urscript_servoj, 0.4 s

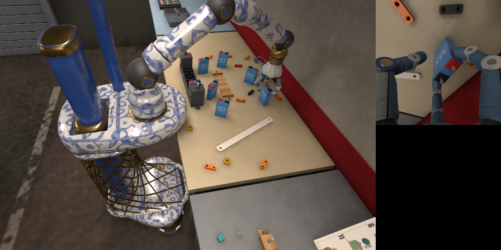R joints -13 50 -9 71 8 59 1, 632 81 944, 0 0 -100, 100 3 0, 53, tips 0 -30 145, 34 16 146, -34 16 146. Torso joints 586. Base. Camera 80 -659 1607, 15 64 -75, 98 -19 3
servoj([-0.2275, 0.8810, -0.1557, 1.2454, 0.1453, 1.0231, 0.0228])
rq_move(159)
set_thumb([0.000, -0.030, 0.145])
set_index([0.034, 0.016, 0.146])
set_middle([-0.034, 0.016, 0.146])
set_torso([0.586])
set_base([0.000, 0.000, 0.0000])

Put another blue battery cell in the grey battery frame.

servoj([-0.3137, 0.7104, -0.2076, 1.4126, 0.1614, 1.0309, 0.2296])
rq_move(185)
set_index([0.024, 0.014, 0.144])
set_middle([-0.024, 0.013, 0.145])
set_base([0.000, 0.000, 0.0001])
